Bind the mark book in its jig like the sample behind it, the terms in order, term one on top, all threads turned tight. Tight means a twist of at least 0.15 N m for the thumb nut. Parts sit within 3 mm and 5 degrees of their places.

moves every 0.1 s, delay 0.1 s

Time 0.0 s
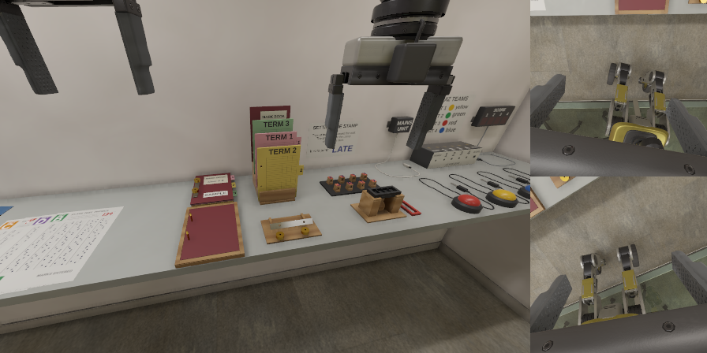C529 R535525325500600500600500497110e585483274 L447506318500600500600500497110e407476263 E502529

hold
E501509
E504530
E507550
E508554
E506538
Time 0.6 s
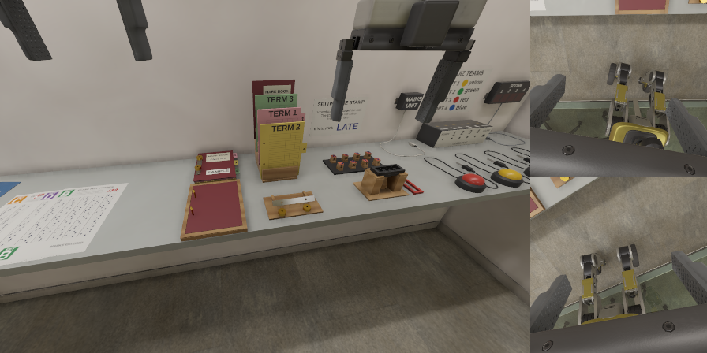C536 R537523325500600500600500495110e586481273 L448504320500600500600500495110e407474266 E503536

hold
hold
hold
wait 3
B501500499
B507500491
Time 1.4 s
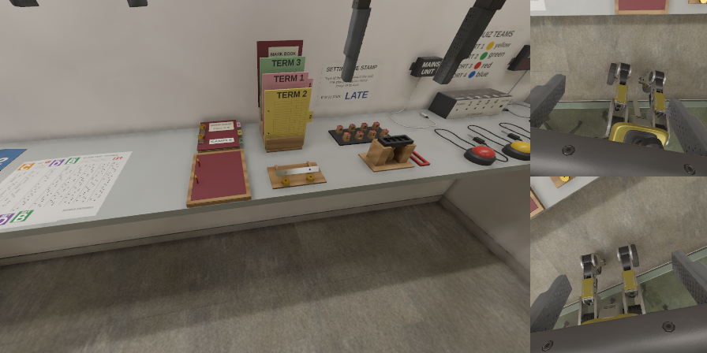C542 R538521325500600500600500494110e586479273 L450502321500600500600500494110e408472268 E504542

B517500477
B528499462
R502501502 L502501503 B538498450
B545497440
B550497433
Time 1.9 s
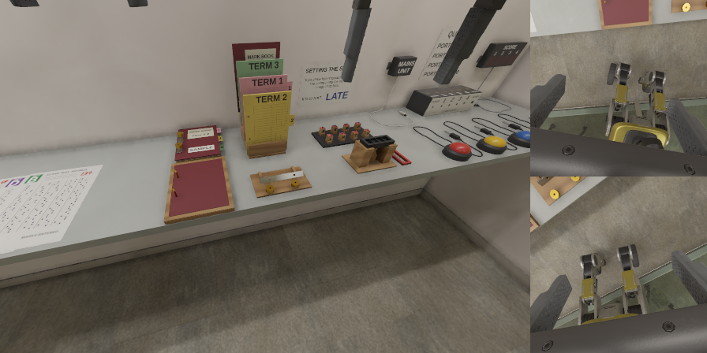C542 R539521325500600500600500493110e587479273 L450502321500600500600500494110e408472268 E504542

B552497430
B552497430
B549497434
B543497441
R500500499 B535498451
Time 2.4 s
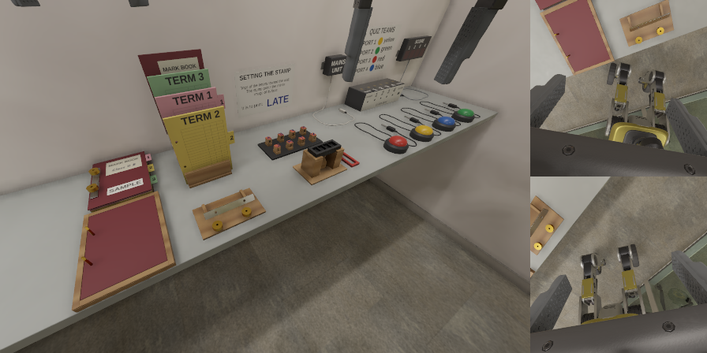C542 R539521325500600500600500494110e587479272 L450502321500600500600500494110e408472268 E504542

B526499464
B516500479
hold
R498499499 L498499498 B502500507
B504500520
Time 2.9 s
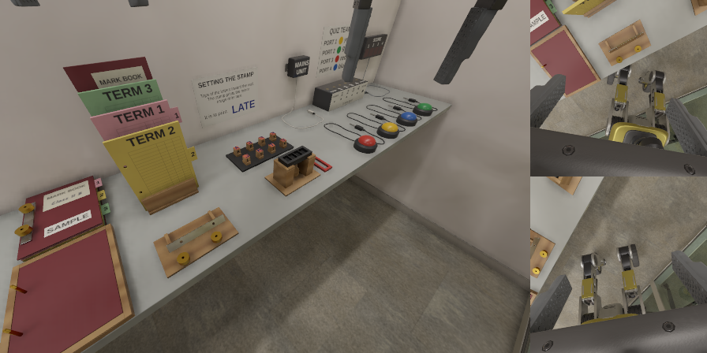C542 R539521325500600500600500494110e586479273 L450502321500600500600500494110e408472267 E504542

B508500531
B511500541
L499501500 B514501551
R499500500 B516501560
B517501566
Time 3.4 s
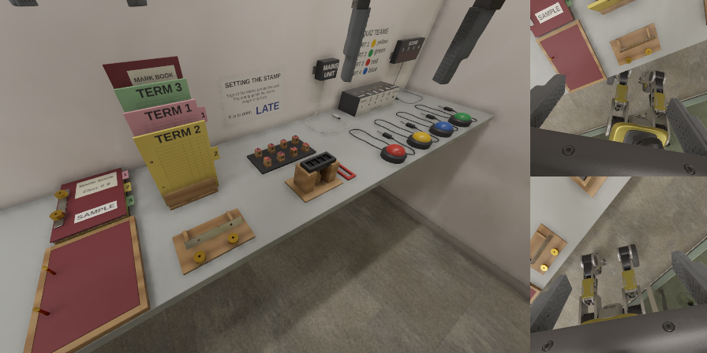C542 R538521325500600500600500494110e586479273 L449502321500600500600500494110e407472268 E504542

B518501571
L500499499 B520501575
B520501577
B520502577
B519502575
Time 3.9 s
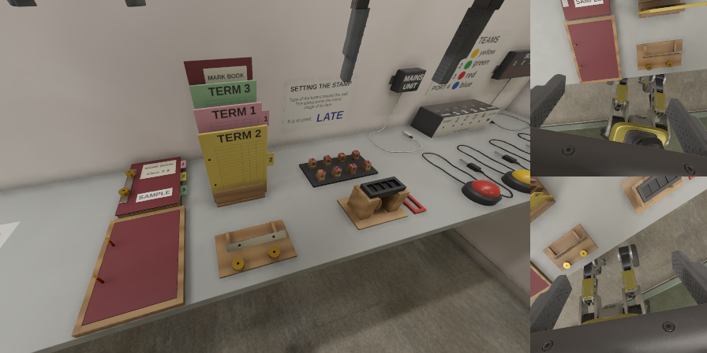C542 R538521325500600500600500494110e585479277 L449502321500600500600500494110e406472266 E504542

B518501571
B517501565
B515501558
B513501549
B510500540
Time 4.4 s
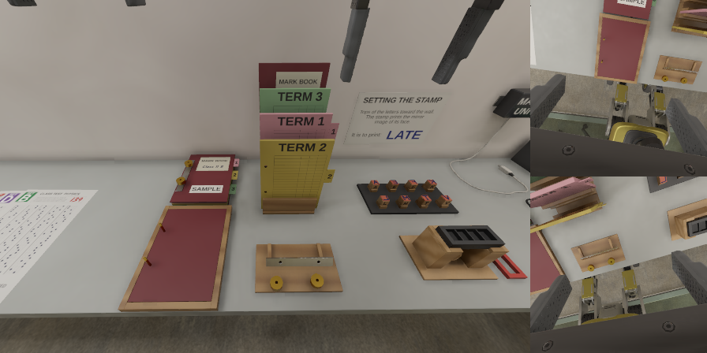C542 R538521325500600500600500494110e586479273 L449502321500600500600500494110e407472267 E504542

L501500500 B508500529
B505500518
R501500499 L501500500
L501500500
hold
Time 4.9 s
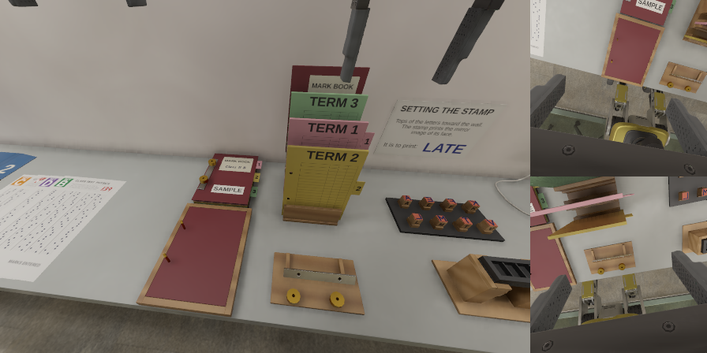C542 R538521325500600500600500494110e587479273 L449502321500600500600500494110e408472268 E504542

hold
R500500501
hold
hold
hold
R500501500498505501460 L496508498500501500460e491506502
